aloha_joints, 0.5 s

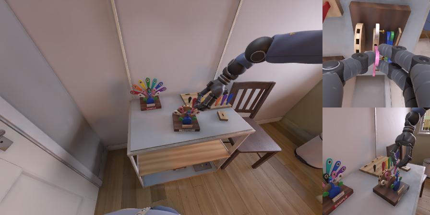R joints 125 49 -123 118 -46 32 -21, 659 -132 921, -9 50 -86, -99 -16 1, 0, tips 0 -12 176, 15 12 178, -15 11 178. Torso joints 511. Base. Camera 139 7 1335, 74 12 -66, 15 -99 0
[2.183, 0.849, -2.141, 2.068, -0.800, 0.554, -0.373, 0.00, 0.000, -0.012, 0.176, 0.015, 0.012, 0.178, -0.015, 0.011, 0.178, 0.511, 0.000, 0.000, 0.000]

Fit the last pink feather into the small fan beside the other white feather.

[2.173, 0.825, -2.145, 2.055, -0.803, 0.564, -0.414, 0.00, 0.000, 0.003, 0.169, 0.015, 0.001, 0.173, -0.015, -0.001, 0.173, 0.511, 0.000, 0.000, 0.000]
